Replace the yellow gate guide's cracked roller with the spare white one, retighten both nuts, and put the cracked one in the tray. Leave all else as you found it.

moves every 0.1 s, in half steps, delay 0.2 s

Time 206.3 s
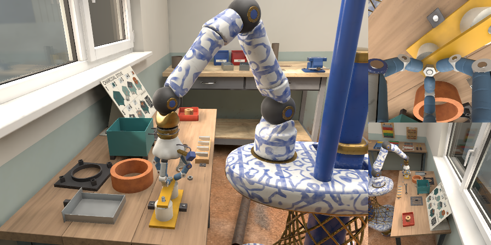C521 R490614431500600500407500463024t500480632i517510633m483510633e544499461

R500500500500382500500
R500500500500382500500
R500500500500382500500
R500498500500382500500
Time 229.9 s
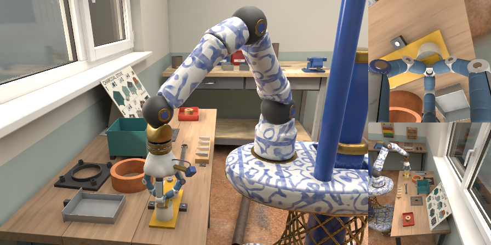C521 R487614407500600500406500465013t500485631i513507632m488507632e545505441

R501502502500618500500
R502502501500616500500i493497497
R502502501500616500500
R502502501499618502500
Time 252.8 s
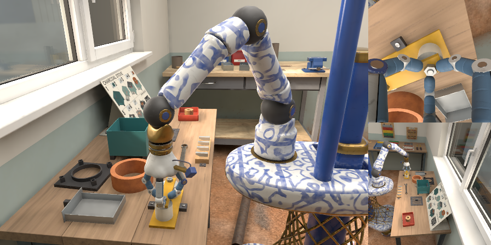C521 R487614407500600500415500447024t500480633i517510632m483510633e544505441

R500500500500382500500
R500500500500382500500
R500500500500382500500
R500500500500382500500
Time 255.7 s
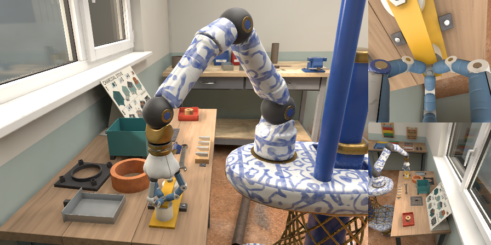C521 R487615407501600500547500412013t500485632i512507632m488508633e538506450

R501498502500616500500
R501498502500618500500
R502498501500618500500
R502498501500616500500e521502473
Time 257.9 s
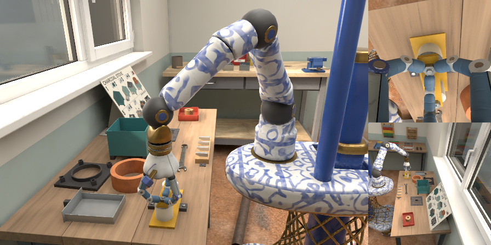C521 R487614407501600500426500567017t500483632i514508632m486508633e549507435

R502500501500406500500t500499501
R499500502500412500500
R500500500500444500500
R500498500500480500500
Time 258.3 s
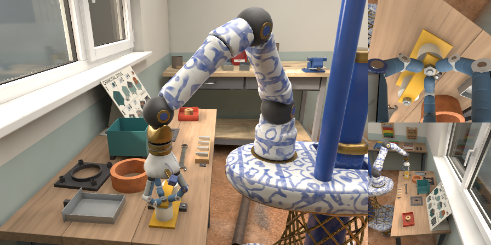C521 R487614407500600500400500506023t500481632i517509632m483510632e546506438

Ri500501501
hold
R500500500500500500500t500503500i498499500m502498500
R500500500500496500500t500505500i496498500m504497500
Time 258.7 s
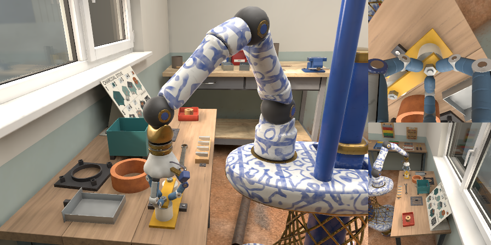C521 R487614407500600500402500481024t500480633i517510632m483510633e545506440

R500500500500490500500t500505500i495497500
R498500501500488500500t500504500m504498500
R500500500500490500500t500504500i498499500m505498500
R500500500500490500500t500499500i500500499m505498500
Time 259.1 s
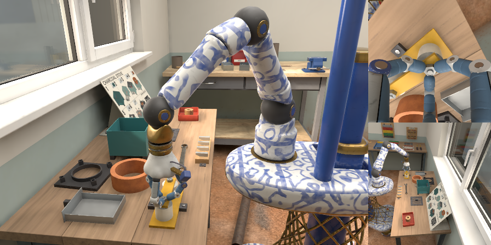C521 R487614407500600500403500476016t500485633i514508633m486508633e545506440

Rt500502498i495497497m504498497
R500500500500526500500t500507495i489493492m509494492
R500500500500562500500t500510493i486492490m512493489
R500500500500578500500i486493490
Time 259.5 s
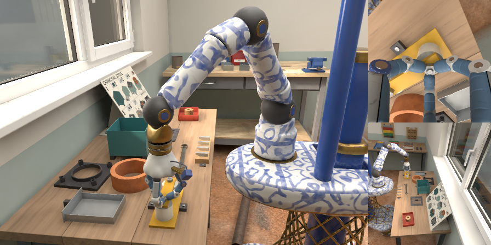C521 R487614407500600500404500473014t500485633i514507633m488507633e545506440

R500500500500582500500t500510493i485492489m514493489
R500498500500582500500t500512492i484491487m515492487
R500498500500582500500
R500498500500582500500e517506478
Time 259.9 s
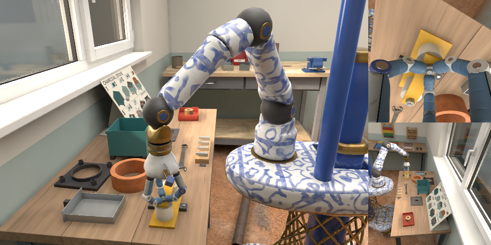C521 R487614407501600500407500536012t500486632i513507632m488506632e547506437

R500498500500576500500t500512491i482491486m516491487
R498500499500550500500
hold
Rm515488486
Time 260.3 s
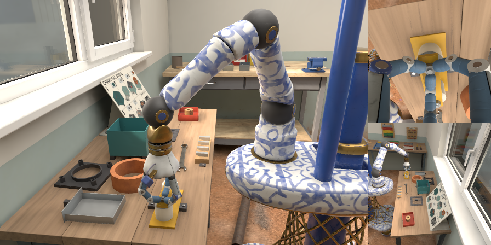C521 R487614407501600500436501577014t500486633i515505633m489509632e550507433

hold
Rt500510493i484494489m511490490
Rt500503498i494498497m504496497
Rt500499500i501500500m499500500
Rt500499500i501501500m499501500
R500496500t500498500i502502500m498501500
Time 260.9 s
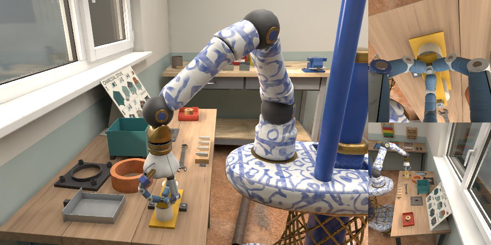C521 R487614407501600500437500578014t500485633i515505633m489509633e550508433

R500478500500498500500t500497500i503502500m498501500
R500454500499494502500t500494500i505503500m495503500
R502428501495474509500t500490500i508506500m490505500
R501410502493448517500t500486500i511509500m486506500
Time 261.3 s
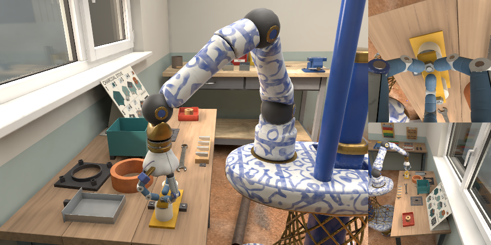C521 R487611407501600500436500577019t500482633i517507633m487510633e550507434

R503402503492420527500t500486505i514511507m484507507
R503402503492404533500t500484512i514510513m484508513
R503408503495404536500t500483513i513508511m486507511
R501418502502414536500t500482508i516510507m483509507
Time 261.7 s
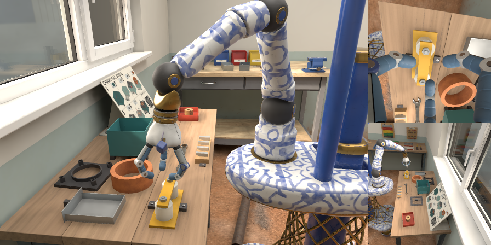C521 R487592407487599491410492542051t500467636i529516637m472517636e558498446

R502438501503434530500t500484503i516510503m483509503
R502458501504454522500t500484500i518511501m482510501
R500478500503476511500t500480499i517510500m483510500
Rt500479500i516509500m484510500
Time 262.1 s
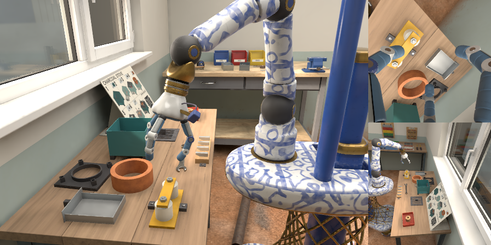C521 R487576407471593479407468484100t500443647i551529647m450529647e569491463

Rt500481500i515509500m484509500
hold
Rm495503500
Rt500498500
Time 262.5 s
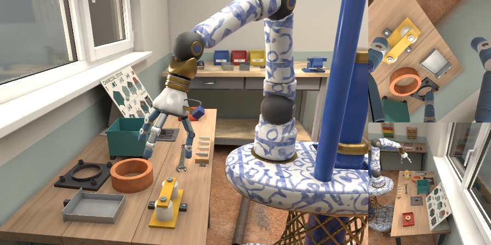C521 R487575407471593478408466481142t500420647i570541647m430540647e569491464

hold
hold
hold
hold
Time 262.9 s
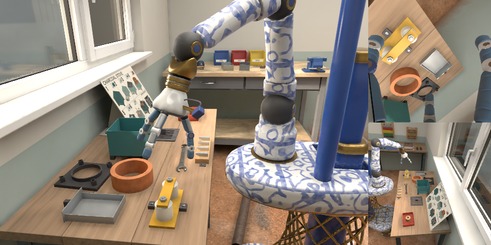C521 R487575407471593478408466481142t500418647i571541647m429541647e569491464

hold
hold
hold
hold
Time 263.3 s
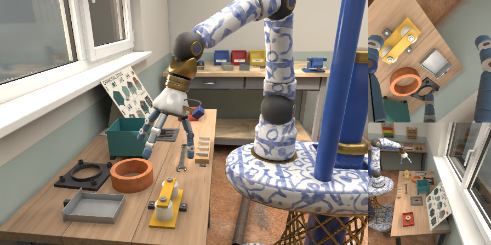C521 R487575407471593478408466481142t500418647i571541647m429541647e569491464

hold
hold
hold
hold
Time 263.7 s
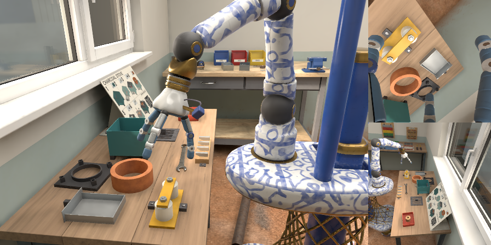C521 R487575407471593478408466481142t500418647i571541647m429541647e569491464

done
